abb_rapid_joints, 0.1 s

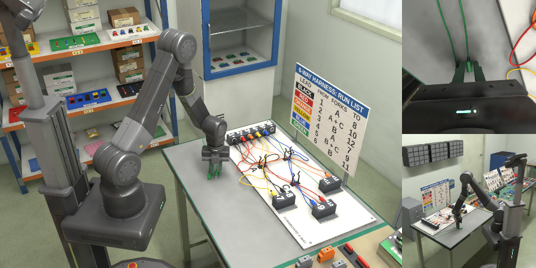R joints -60 52 103 0 25 142, 326 326 16, 0 0 -100, 99 12 0, 21. Torso joints 503. Base. Camera 559 -887 1054, -19 80 -56, 98 21 -4
MoveAbsJ [-59.6,51.9,103.0,0.4,24.9,142.3], vmax, fine, tool0;
g_MoveTo 20.9;
Set_torso [503.0];
Set_base [0.0,0.0,0.0];

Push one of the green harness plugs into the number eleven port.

MoveAbsJ [-59.5,52.1,102.9,0.3,24.8,141.7], vmax, fine, tool0;
g_MoveTo 0.0;
Set_base [-0.1,0.1,0.0];
